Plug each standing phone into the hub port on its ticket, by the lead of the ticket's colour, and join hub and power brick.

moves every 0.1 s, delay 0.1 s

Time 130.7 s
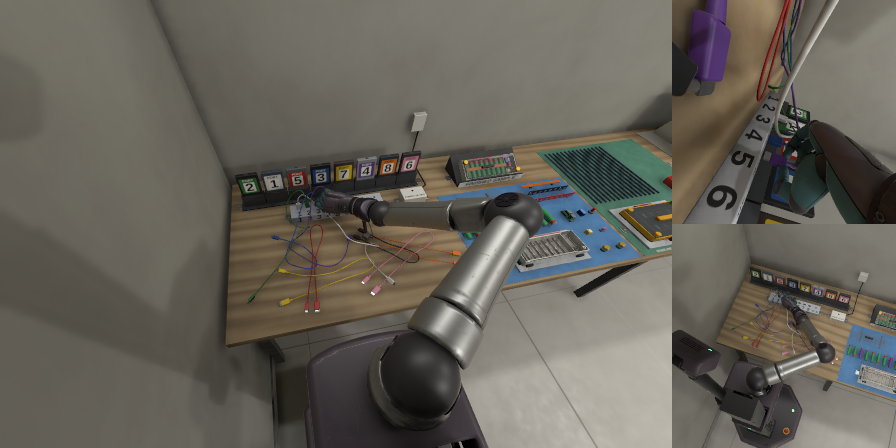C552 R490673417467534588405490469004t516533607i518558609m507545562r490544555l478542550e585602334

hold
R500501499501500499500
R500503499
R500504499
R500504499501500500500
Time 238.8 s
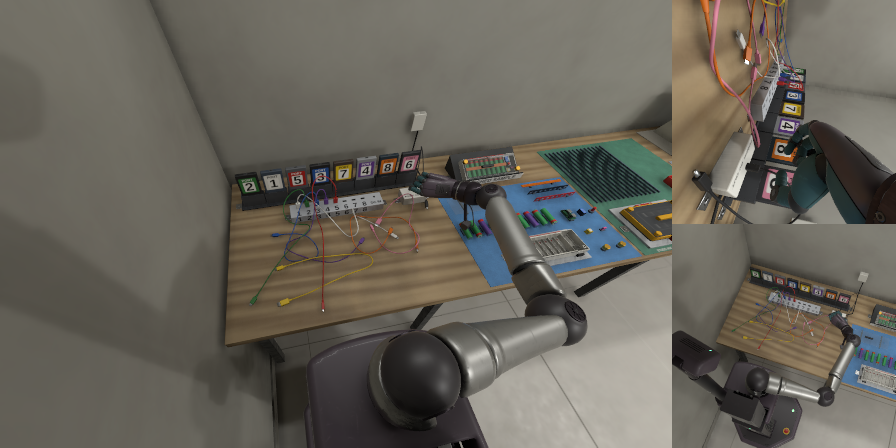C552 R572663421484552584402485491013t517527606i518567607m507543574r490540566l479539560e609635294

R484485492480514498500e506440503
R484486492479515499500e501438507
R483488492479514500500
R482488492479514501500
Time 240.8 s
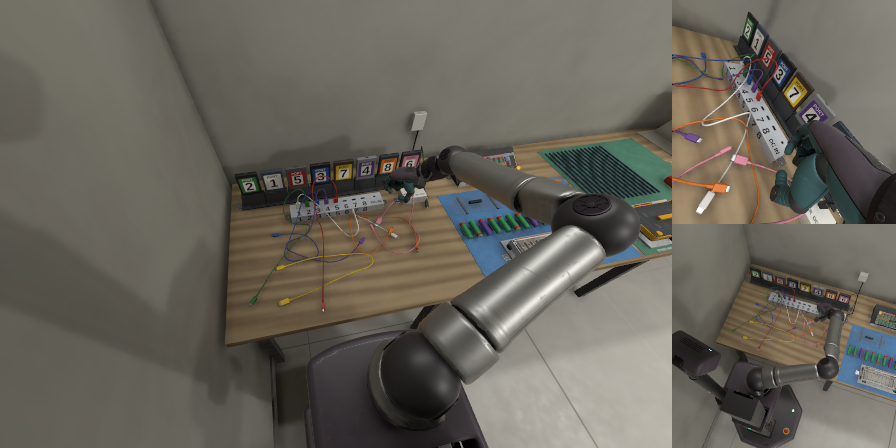C552 R548664406489599494429496571013t517527606i518567607m507543574r490540566l479539560e596582313

R490530493486514514500
R491530494487513513500
R493528495488512512500
R494522496491509510500
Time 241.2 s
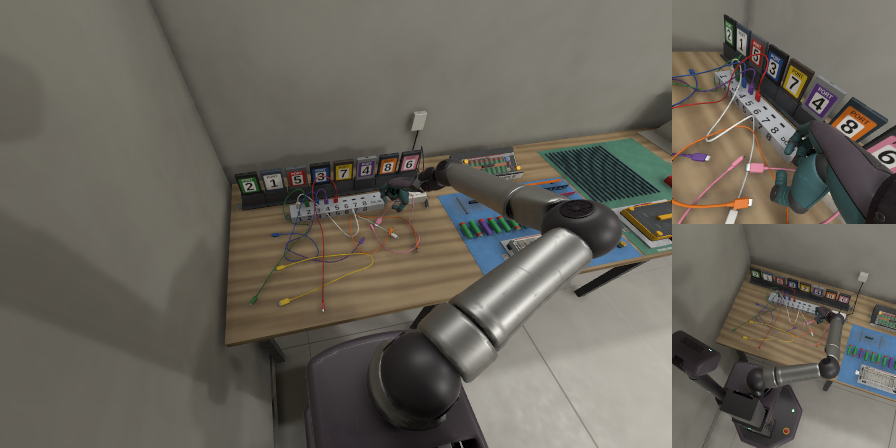C552 R544673404472594482441498581013t517527606i518567607m507543574r490540566l479539560e597589315

R496516496494506507500
R497509497497504504500
hold
hold
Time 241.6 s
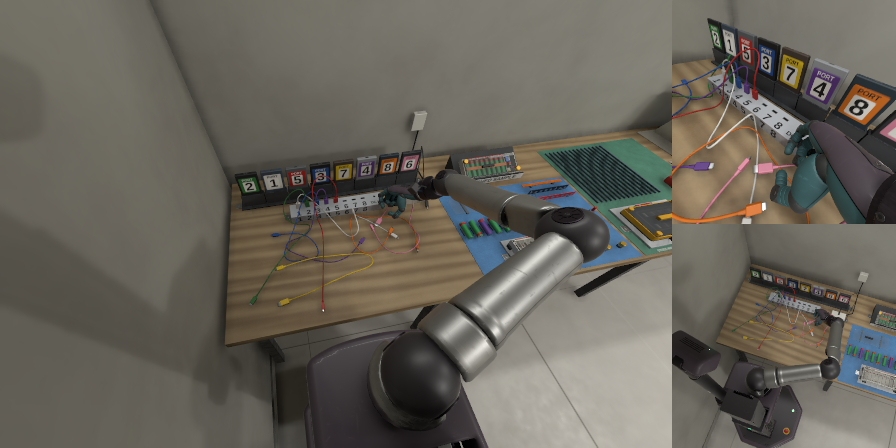C552 R542679403462589477448500586013t517527606i518567607m507543574r490540566l479539560e598594316

hold
hold
R496503496501498498500t500502500i500498500e501502500
R492506494503495496500t500505499i500496499m500500498r500500498l500500498
R486512490505492493500t500501500i499500500m500500501r499500500l501500500
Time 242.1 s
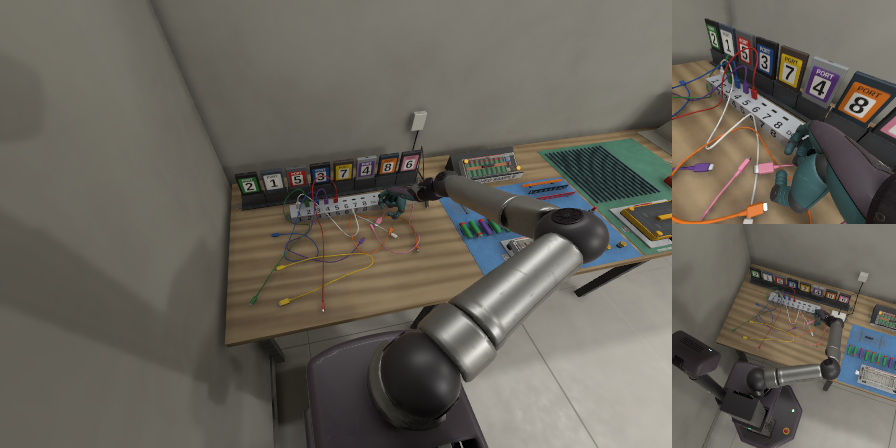C552 R542680403462589477449500586012t517527606i518566607m507543574r490540566l479539560e599595316

R484517488507490491500i500501500r500500501l500500501
R486519489506492492500r500500501l500500501
R489518492504494494500
R494515495
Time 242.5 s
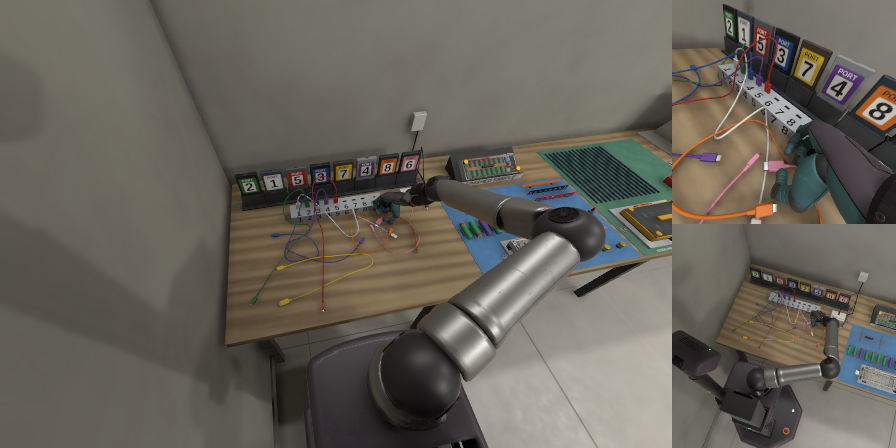C552 R538685400471593479442500581011t517529606i518566607m507543575r490540566l479539560e598595317

R497511497
hold
R500503499
hold
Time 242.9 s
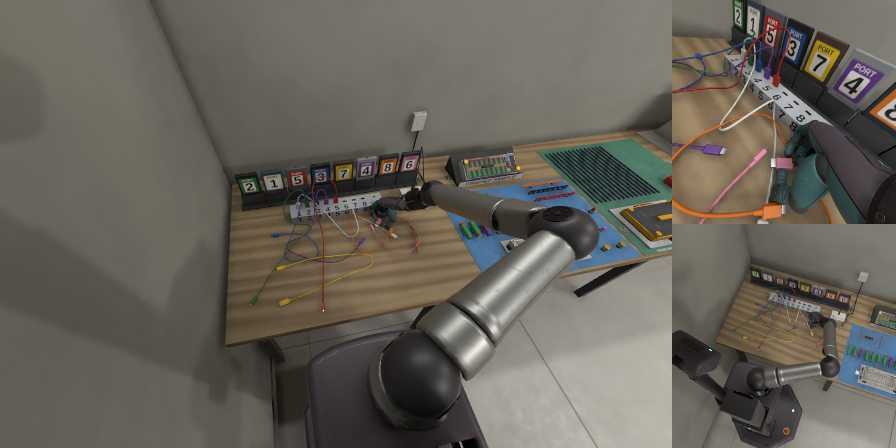C552 R537689399474594480439500579011t517529606i518566607m507543575r490540566l479539560e597596319

hold
hold
hold
hold
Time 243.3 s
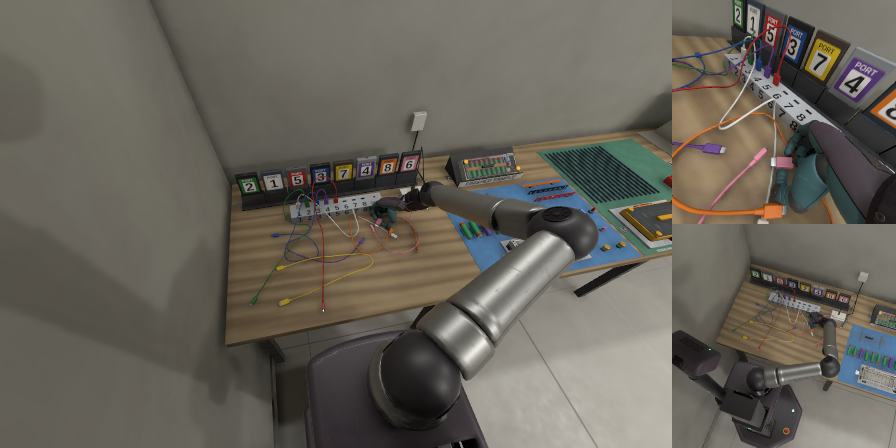C552 R537690399474594480439500580011t517529606i518566607m507543575r490540566l479539560e597596319

Rt500505500i500496500
hold
Ri500496501
Rt500501500
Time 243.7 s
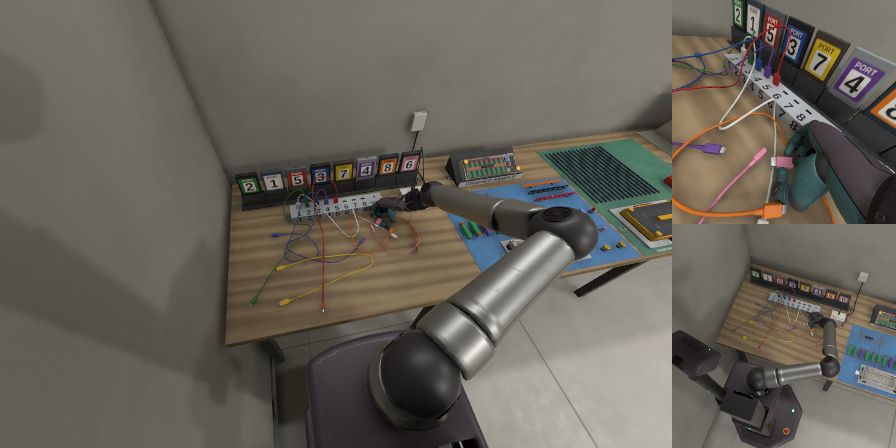C552 R537690399474594480439500580006t517532606i518563607m507543575r490540566l479539560e597596319

Rt501500499i501497499m500500499l500500499
Rt501505497i501493496m500500497r500500497l501500497
Rt501508496i502491495
Rm500500497r500500497l501501497
